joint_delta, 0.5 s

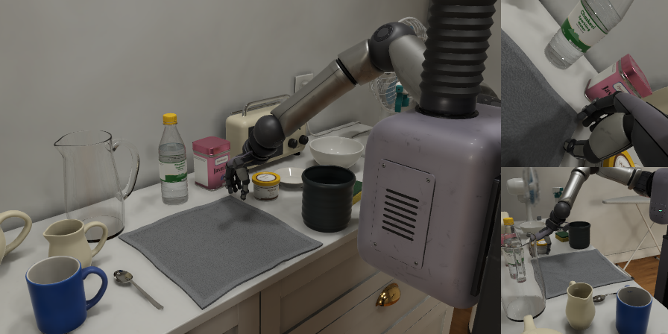R joints 116 30 33 94 -118 -33 89, 595 -143 31, 2 0 -100, 100 -7 2, 30, tips 13 18 104, 18 61 105, 3 61 105, -10 62 102. Torso joints 723. Camera -201 529 516, 69 -62 -38, -67 -74 0

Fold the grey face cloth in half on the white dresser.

R472496502488466504528501t500500500i500500500m500500500r500500500
